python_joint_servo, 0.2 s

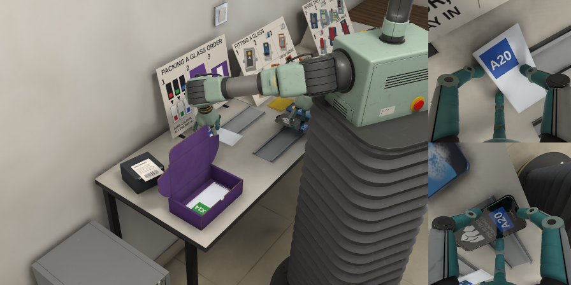R joints 71 14 -107 95 -136 85 92, 424 -19 54, 0 0 -100, -87 49 0, 73, tips 0 -44 146, 38 21 146, -40 24 146. L joints 63 49 -96 72 -106 56 -49, 537 344 18, 14 -20 -97, 55 -80 24, 66, tips 0 48 146, 34 -19 145, -31 -18 145. Torso joints 489. Base. Camera -915 899 1134, 75 -29 -60, -37 -93 0
right.servo_j([1.246, 0.248, -1.865, 1.663, -2.370, 1.478, 1.611])
right.gripper.move(0.073)
right.move_thumb(0.000, -0.044, 0.146)
right.move_index(0.038, 0.021, 0.146)
right.move_middle(-0.040, 0.024, 0.146)
left.servo_j([1.106, 0.849, -1.675, 1.255, -1.851, 0.976, -0.853])
left.gripper.move(0.066)
left.move_thumb(0.000, 0.048, 0.146)
left.move_index(0.034, -0.019, 0.145)
left.move_middle(-0.031, -0.018, 0.145)
torso.move(0.489)
base.move(0.000, 0.000, 0.000)

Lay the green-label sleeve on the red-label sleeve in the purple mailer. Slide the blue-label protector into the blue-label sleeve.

right.servo_j([1.247, 0.250, -1.865, 1.668, -2.372, 1.478, 1.614])
right.gripper.move(0.059)
right.move_thumb(0.000, -0.037, 0.145)
right.move_index(0.028, 0.016, 0.144)
right.move_middle(-0.028, 0.017, 0.144)
left.servo_j([1.108, 0.853, -1.674, 1.263, -1.850, 0.979, -0.851])
left.gripper.move(0.038)
left.move_thumb(0.000, 0.034, 0.144)
left.move_index(0.019, -0.010, 0.142)
left.move_middle(-0.016, -0.010, 0.141)
